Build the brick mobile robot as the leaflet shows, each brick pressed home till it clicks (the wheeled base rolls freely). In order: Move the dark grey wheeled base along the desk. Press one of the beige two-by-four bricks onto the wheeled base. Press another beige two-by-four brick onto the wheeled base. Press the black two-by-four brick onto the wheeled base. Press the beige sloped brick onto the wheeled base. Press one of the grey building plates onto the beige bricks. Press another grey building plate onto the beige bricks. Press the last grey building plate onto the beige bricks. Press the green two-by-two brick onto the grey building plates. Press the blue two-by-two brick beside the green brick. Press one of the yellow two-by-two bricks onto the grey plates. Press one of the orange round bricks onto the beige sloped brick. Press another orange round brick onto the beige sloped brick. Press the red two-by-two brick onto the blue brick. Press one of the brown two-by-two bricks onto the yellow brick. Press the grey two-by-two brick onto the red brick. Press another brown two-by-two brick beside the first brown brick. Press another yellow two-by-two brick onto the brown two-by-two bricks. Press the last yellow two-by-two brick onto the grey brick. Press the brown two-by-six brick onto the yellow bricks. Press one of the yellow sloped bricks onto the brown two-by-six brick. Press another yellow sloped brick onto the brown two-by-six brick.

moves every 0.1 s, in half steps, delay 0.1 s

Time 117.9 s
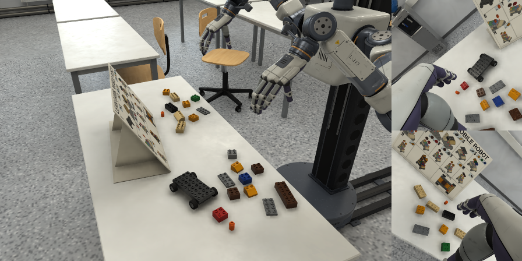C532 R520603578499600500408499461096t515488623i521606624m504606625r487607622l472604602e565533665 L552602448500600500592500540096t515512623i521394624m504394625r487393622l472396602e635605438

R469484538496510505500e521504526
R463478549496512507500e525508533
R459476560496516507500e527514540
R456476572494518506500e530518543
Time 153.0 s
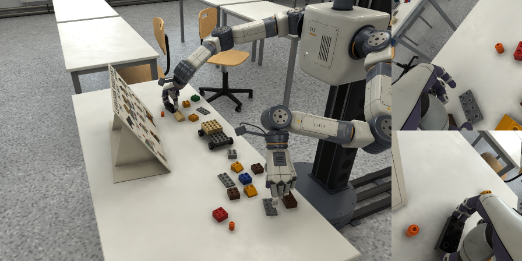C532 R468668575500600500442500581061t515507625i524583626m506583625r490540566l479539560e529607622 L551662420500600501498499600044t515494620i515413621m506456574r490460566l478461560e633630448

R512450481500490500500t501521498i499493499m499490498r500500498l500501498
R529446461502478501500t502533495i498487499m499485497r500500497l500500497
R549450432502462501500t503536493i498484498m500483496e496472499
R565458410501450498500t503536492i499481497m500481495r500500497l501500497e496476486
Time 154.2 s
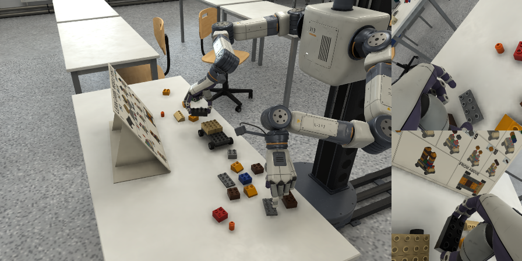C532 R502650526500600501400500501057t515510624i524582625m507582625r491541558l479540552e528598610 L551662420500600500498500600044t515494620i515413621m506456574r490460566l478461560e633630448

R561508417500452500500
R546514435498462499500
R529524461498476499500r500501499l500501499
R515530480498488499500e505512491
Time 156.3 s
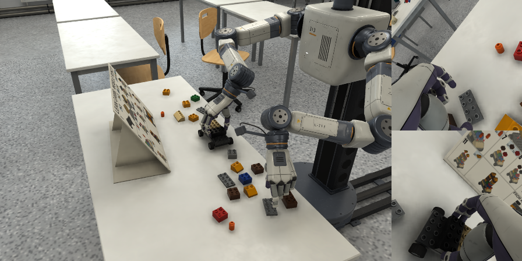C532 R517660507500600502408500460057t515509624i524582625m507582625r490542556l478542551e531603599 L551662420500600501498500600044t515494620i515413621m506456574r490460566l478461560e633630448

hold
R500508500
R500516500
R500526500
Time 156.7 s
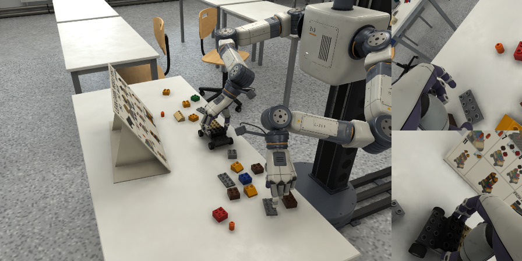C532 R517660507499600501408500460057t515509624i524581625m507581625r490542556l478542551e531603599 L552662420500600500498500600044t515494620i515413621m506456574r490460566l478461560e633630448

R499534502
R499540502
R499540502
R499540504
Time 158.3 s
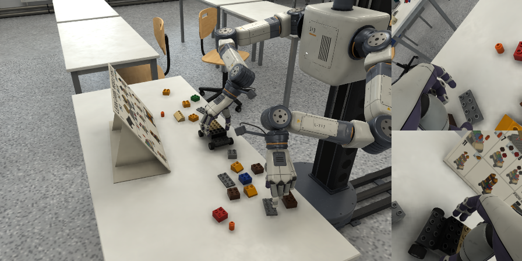C532 R516659506499600500408499460074t515501624i524590625m507589624r490542558l478541553e531602599 L551662420500600501498499600044t515494620i515413621m506456574r490460566l478461560e633630448

R482470524500522500500r500500504l500499503
R462478546500544500500r500500504l500500503
R445488566501564498500r500500502l500500502e496492513
R434496582501578498500r500500502e496496511
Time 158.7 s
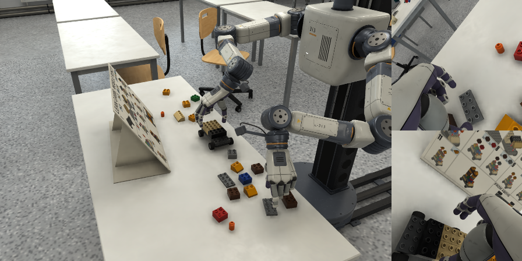C532 R511653513499600500402499483076t515501624i524592625m507592625r490542563l478540557e530600601 L551662420500600501498499600044t515494620i515413621m506456574r490460566l478461560e633630448

R427502588500586500500l501500501e498504512
R426508592500588500500r500499501l501500501e499508510
R426510592500588500500r500499501
R427512590500586500500t500501500
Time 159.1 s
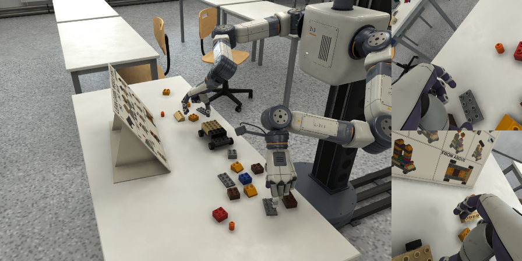C532 R496653532500600500410500543076t515501624i524592625m507592625r490541565l479539559e530600604 L551662420500600501498499600044t515494620i515413621m506456574r490460566l478461560e633630448

R430516587503582499500r500499501
R439520577503572499500
R451520562502560501500
R464522545499544502500
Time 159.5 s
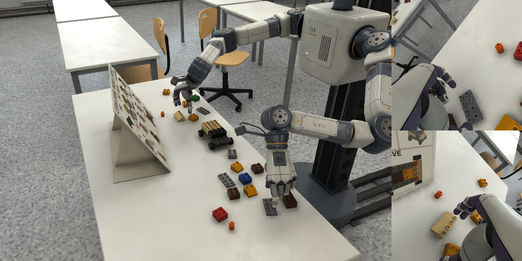C532 R483657549501600500447500585075t515502624i524592625m507592625r490540566l479539559e530603603 L551662420500600500498500600044t515494620i515413621m506456574r490460566l478461560e633630448

R478520529499526502500
R489512513502512501500
R497504503502504501500
hold
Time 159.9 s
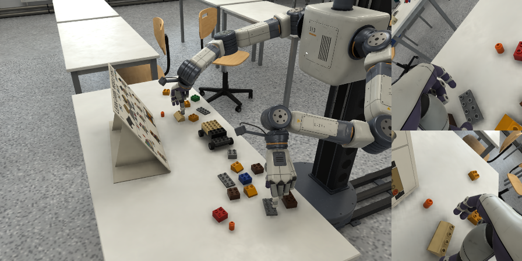C532 R479660555501600500462500593075t515502624i524592625m507592625r490540566l479539559e531605601 L551662420500600500498500600044t515494620i515413621m506456574r490460566l478461560e633630448

hold
R500510500 L500512500
R500522500 L500524500
R501532498 L498536499498502499500
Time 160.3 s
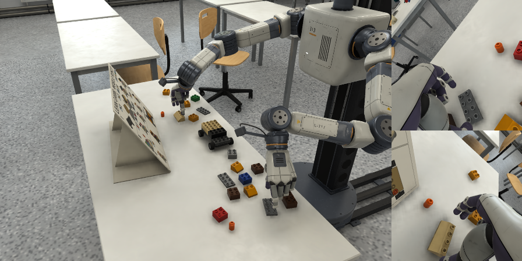C532 R479661555500600501462500593075t515502624i524592625m507592625r490540566l479539559e531606601 L551663420500600501498499600044t515494620i515413621m506456574r490460566l478461560e633630448

R501536498e505510497 L499538497
R500532500 L500532500
R500524500t500506500i499494500m500495500 L500524500
R500514500
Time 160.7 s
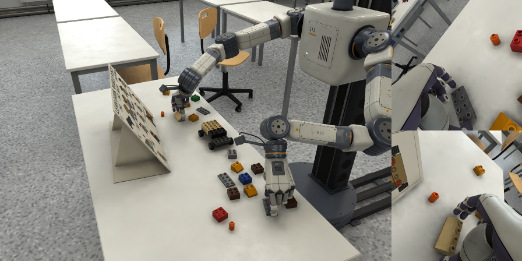C532 R479668554500600501462500593075t515502624i524592625m507592625r490540566l479539559e532608600 L551670419501600500499500600044t515494620i515413621m506456574r490460566l478461560e634633449

R500506500t500505500i500494500m500495500 L500504500
R500502500t500505500i500494500m500495500
R500502500t500505500i500495500m500495500
Rt501500500i500499500m500495500
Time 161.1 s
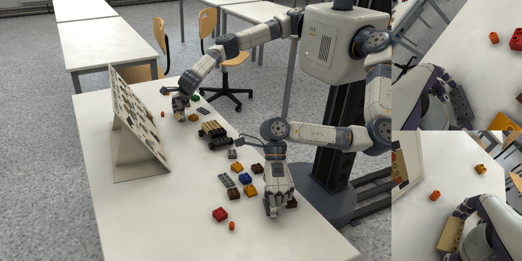C532 R479669554500600501462500593061t515508624i524584625m507585625r490540566l479539559e533609600 L551671419500600500499500600044t515494620i515413621m506456574r490460566l478461560e634633450

R500498500t501507500i500497500m500498500
R501482498t501521498i499491499m499492498r500500498l500500498
R501466496498498499500t502534495i499484499m499486497r500500497
R511460485498488499500t502536493i499482498m499484496r500500497l501500497
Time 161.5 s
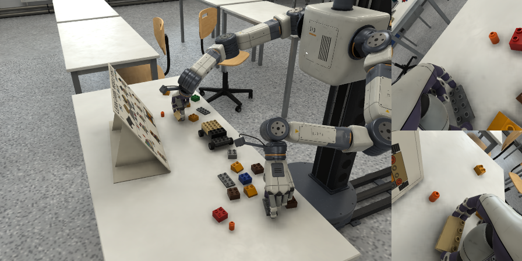C532 R479667554500600500462500593058t515510624i524583625m506583625r490540565l479539558e532609600 L551671419500600500499500600044t515494620i515413621m506456574r490460566l478461560e634633450

R525460468500472500500t502536492i499480497m500482496r500500497 Li500499500
R544458441500452500500r500500497l501500498
R563456417500434500500r500500497l500500498e495474503
R576458403500420500500r500500497l500500498e496470494
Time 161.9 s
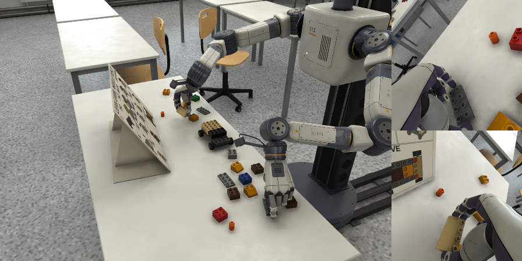C532 R485658545500600500440500580057t514510624i524583625m507583625r490540561l479540555e531605602 L551671419500600500499500600044t515494620i515413621m506456574r490460566l478461560e634633450

R582462396500414500500e498472487
R583468394500412500500t503536492r500501497l500501498e501478484
R581474392500412500500e504480480
R580480396500414500500e506486475 Li500501500
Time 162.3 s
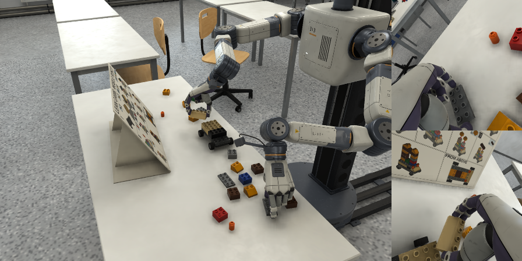C532 R502651523500600500404500528057t514510624i524582625m507583625r491540558l479540553e531600600 L551671419500600500499500600044t515494620i515412621m506456574r490460566l478461560e634633450

R576490401499418497500r499501499l500501499e507492471
R566502414499430497500e508498475
R553516429498442499500
R534534454498462499500t504536492r500502499
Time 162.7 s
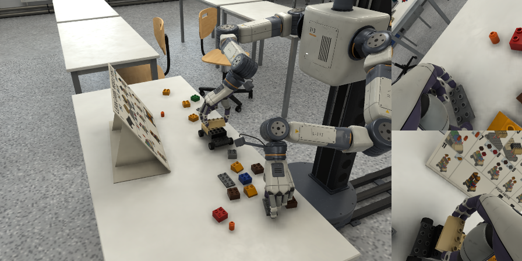C532 R517649503500600501404500474057t514510624i524582625m507583625r490541557l478541552e532597594 L551671419500600500499500600044t515494620i515413621m506456574r490460566l478461560e634634450

R518546476498480499500
R504544493
R500536500
R498520499
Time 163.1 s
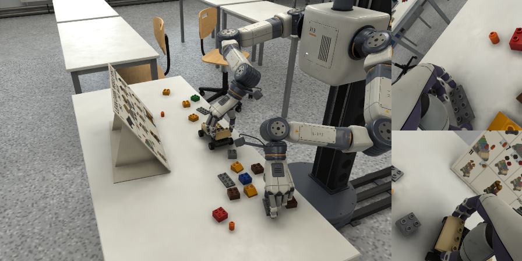C532 R521658499500600500408500461057t515510624i524582625m507583625r490543556l478541551e534602591 L551671419500600500499500600044t515494620i515413621m506456574r490460566l478461560e634633450

hold
hold
hold
R498500506
R498500508500502500500 Li500499500
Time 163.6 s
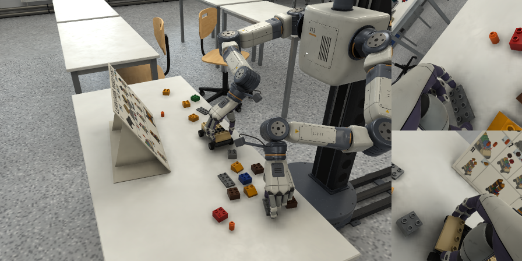C532 R521659499500600500408500461057t515510624i524582625m507583625r490543556l478541551e534603591 L551671419500600500499500600044t515494620i515413621m506456574r490460566l478461560e634633450

R498500506
R499502502
hold
R497504501
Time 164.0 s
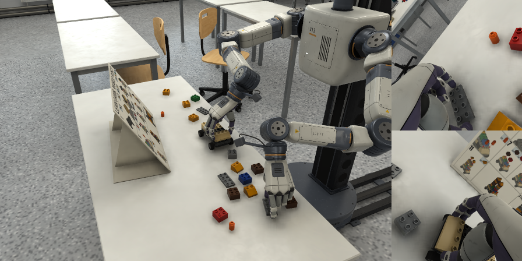C532 R520660500500600500408500462057t515510624i524582625m507583625r490543556l478541551e534604592 L551671419500600500499500600044t515494620i515412621m506456574r490460566l478461560e634633450

R496506501 Li500501500
R498506499 Lt500500501
R500504500
Lt499500501
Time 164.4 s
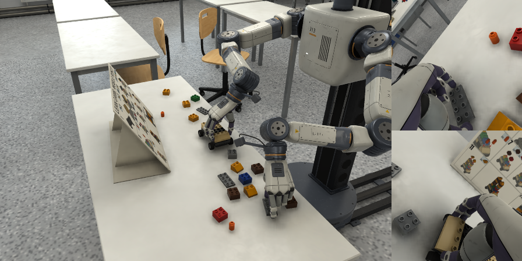C532 R520660500500600500408500462057t515510624i524582625m507583625r490543556l478541551e534604592 L551671419500600500499500600044t515494620i515413621m506456574r490460566l478461560e634633450

R500502500 Lt498500500
hold
Lt498500500
hold
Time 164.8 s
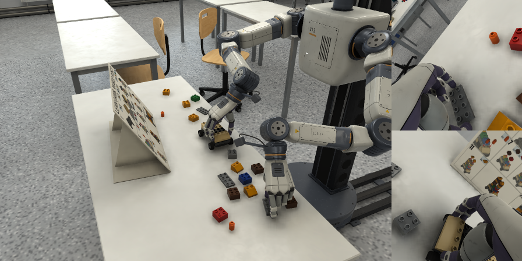C532 R520660500500600500408500462057t515510624i524582625m507583625r490543556l478541551e534604592 L551671419500600500499500600044t514493620i515413621m506456574r490460566l478461560e634633450

R500504500
R500508500 Lt499501499
R500516500
R500526500 Lt501500499
R499534502e503510499 Lt502500500
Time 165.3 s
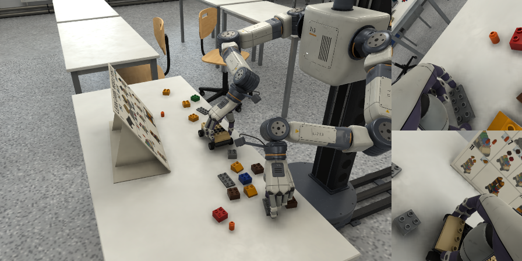C532 R520661499500600500408500462057t515510624i524582625m507583625r490543556l478541551e534604592 L552671420500600500499500600044t513494620i515413621m506456574r490460566l478461560e634633450

R499540502
R499540502
R499540504
hold
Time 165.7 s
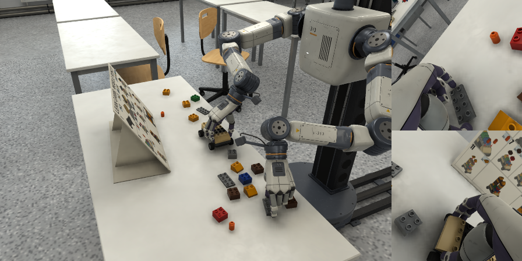C532 R520662499499600499408499462057t515510624i524582625m507582624r490543556l478541551e534605592 L552671420500600499499501600044t515494620i515413621m506456574r490460566l478461560e634633450

hold
hold
R499520502503500499500t503536493i498483498m499485497 L494508498t500495494i500505492
R500504500500500500500t502527496i499488499m499489498 L494512498t500494492
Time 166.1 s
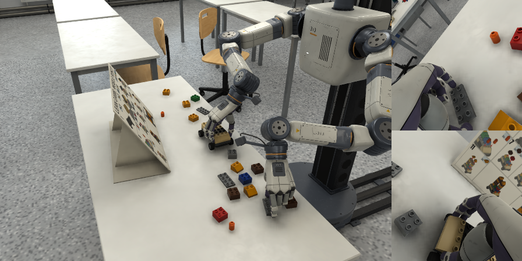C532 R520662499499600499408499462057t515509624i524581625m507582624r490543556l478541551e534605592 L552671420500600499499501600044t515494620i515413621m506456574r490460566l478461560e634633450

R500500500t500509500i500496500m500496500 L496512499t500495492i500504492
R500500500t500499500i500501500m500501500 L501506498t500497496
R500500500t500497500i500503500m500503500 Lt500496502i500505501m500500499r500500499l501500499
R501496498t500496500i500505500m500504500 L500498500m500500498r500499498l501500498
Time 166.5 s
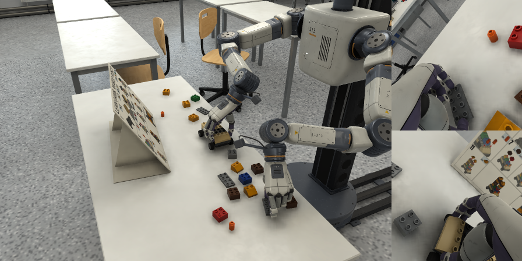C532 R520662499499600499408499462060t515508624i524583625m507583625r490543556l478541551e534605592 L551673420500600500499500600036t515488611i515418612m506456574r490460566l478461560e634634450

R500482500t500491499i500510500m500510500r500498504l500499502 L500498500t500495499i501506498m500500497r500500497
R499466502500498500500t500494500i500507500m500508500r500499503l500498505 L500500500t500494498i501506497m500500497r500499498l500500498
R496462511500490500500t500498500m500504500r500498507l500499504 L500496500t500493498i501507497r500500498l500499498
R493466527500478500500e481474546 L500488500t500492498m500500498r500499498
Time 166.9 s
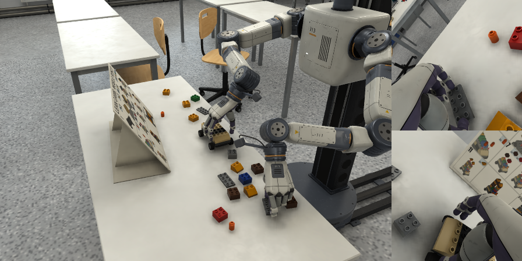C532 R520658499499600499408499461077t515500624i524592625m507592625r490541559l478540554e533603593 L551672419500600500499500600035t515488612i515419612m506456571r490460563l479461557e634634450

R486474556500458500500r500500504l501500502e472476586 L499474502t500491498i501508498m500500498
R480480582500440500500r500500502e471480623 L498462506
R476488601501426498500r500500502l500500502e478484644 L491460522500508500500t500490498i501510497m500500498r500500498l500500499
R475492610503418499500l500500502e491482651 L481468544500518500500
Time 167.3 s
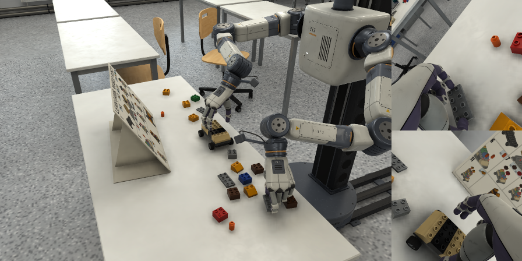C532 R517652510499600499422498437076t515501624i524592625m507592625r490541564l479540557e529598609 L551667420500600500499500600035t515488612i515419612m506456569r490459562l479460556e633632449

R477494604501420498500r500500501e502474631 L473474565500526500500t501488498i502511497l500500498
R478498594501428498500 L468478578500530500500
R478502587501432498500l500499501 L466480586500534500500t501486498i502513497m500500499r500499499
R479504586500434500500 L463482589500536500500
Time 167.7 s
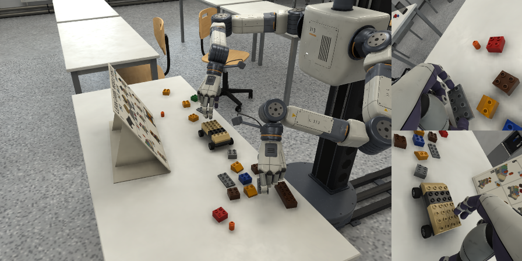C532 R513651531500600500468500405076t515501624i524592625m507592625r490541566l478540559e528594636 L546661432500600499516501599035t515488612i516419612m506456568r490459560l478460554e631632450

R478506587500434500500 L462484591502536501500t501485497i502514496m500500498r500499499l500499499e475500511
R477512591501428498500 L460484598502540501500e470498514
R477518598501424498500l501500500e514536530 L457482608500544500500t501483497i502516496r500500498e462500519
R479526592501428498500e510534516 L454484616500546500500e457502524
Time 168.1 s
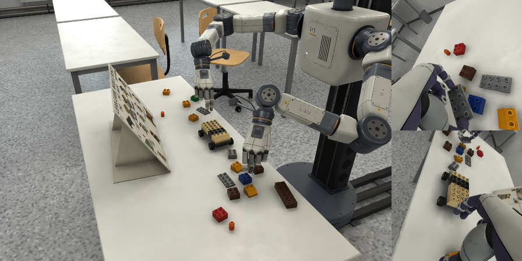C532 R509652550499600500516500401076t515501624i524592625m507592625r490540566l478539560e532598649 L539657452500600500542500591035t516488612i516419612m506456566r490458559l478459553e626633452

R480532580501438498500e505524504 L452486621501546498500t501482496i502517495m500499499l500500499
R487536555501456498500 L451486619503546499500
R493538534503474499500 L451488619502548501500t501480496i502519495m500499498r499499499
R497528516502486501500 L453492613502546501500
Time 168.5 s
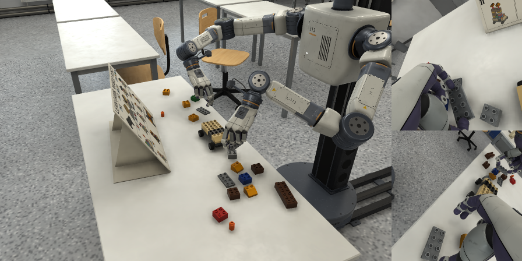C532 R505658566500600499557499418076t515501624i524592625m507592625r490540566l479539560e534603651 L529654477501600500570500572036t516488612i516419612m506455565r490458557l478459552e616633459

L457496608500542500500
R499502502 L464500591500536500500
L472506573501530503500t501479495i503519494r500499499l500499499e471496524
L481516546502518501500
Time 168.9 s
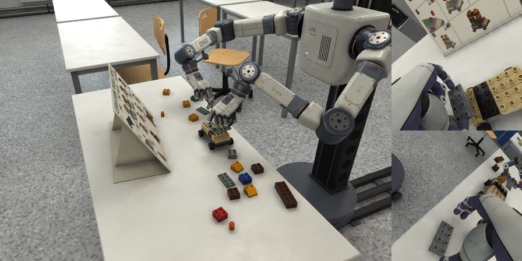C532 R505662568500600500562500421076t515501624i524592625m507592625r490540566l479539560e534605650 L520653500501600499588500547036t516488612i515419612m506455563r490457557l478459552e606633467

L491524520502508501500
L498522506
L500510500
L500502500500500500500
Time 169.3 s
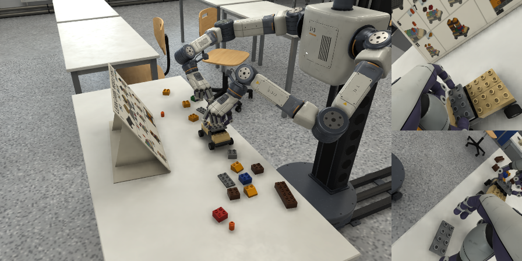C532 R505662569500600500562500421076t515501624i524592625m507592625r490540566l479539560e534605650 L518657506500600500592500539036t516488612i516419612m506455563r490457556l478458551e605634469

hold
Rm500500501
Ri499501500m500497500
Rt500496501i497505501m499481495
Rt500491500i494510500m498463479
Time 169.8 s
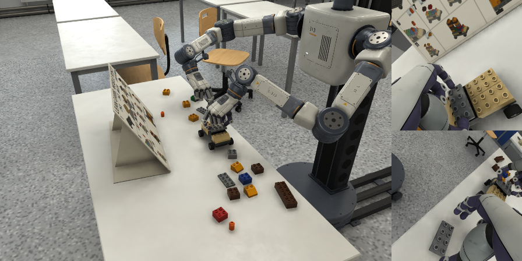C532 R505662568500600500562500421075t515501624i523593625m507590625r490540566l479539560e534605650 L517657506500600500592500539036t516488612i516419612m506455563r490457556l478458551e605634469

Rt501489499i494511499m499460461
Rt501491498i495507498m501473461
Ri497503499
hold
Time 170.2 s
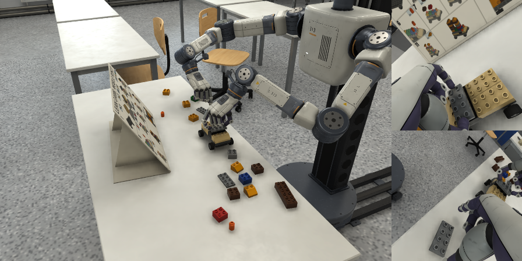C532 R505662568500600500562500421070t515489623i516604624m506545583r490540566l479539560e534605650 L518657506500600500592500539036t516488612i516419612m506455563r490457556l478458551e605634469

Rm500499494
Rt500504501i500498500
R500502500t500516501i500489502 L500502500502502501500
Rt500516499i500484499 L500504500506502500500
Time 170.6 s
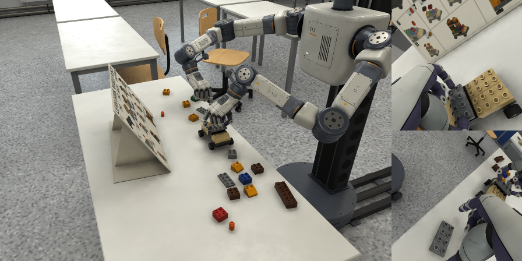C532 R505662568500600500562500421068t515490624i516603624m506543575r490540566l479539560e534605650 L517657506500600500592500539036t516488612i516419612m506455563r490457556l478458551e605634469

Rt499513496i499485495 L500506500
Rt500510489i500487486 L498506499
Rt500504494i500495492 L498506499502500501500
Rt500503494i500497492 L500506500
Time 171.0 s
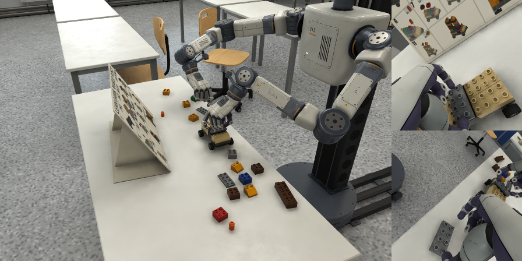C532 R505662568500600500562500421038t515510617i515582615m506543575r490540566l479539560e534605650 L517658506500600503592499539036t516488612i516419612m506455563r490457556l478458551e606635469

Rt500503496i499500500 L500504500
Rt500506498i500495500m500500498r500500499l500500499
Rt500502496i500499498m500500499r500500501l500501500
Rt500503500i501496498r500500499
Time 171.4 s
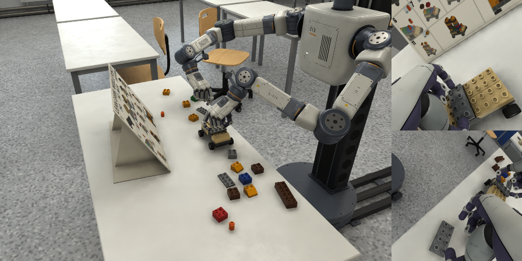C532 R505662568500600500562500421032t515514613i515579613m506543574r490540565l479539559e534605650 L517659506500600504592498539036t516488612i516419612m506455563r490457556l478458551e606635469

Rt500506500i501494498m500500497r500500497l500500498
Rt500499498i500502499m500500501r500500501l500499500
Rr500500502
Rt500495500i499507503r500500502
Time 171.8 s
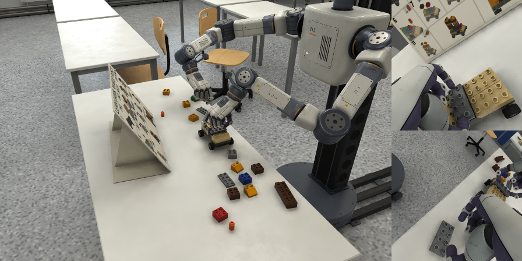C532 R505662568500600500562500421029t515516611i516578611m506543573r490540565l479539559e534605650 L517659506500600504592498539036t516488612i516419612m506455563r490457556l478458551e606635469

Rt500493508i500508511
Rt500493510i500506510
hold
Rt499498503
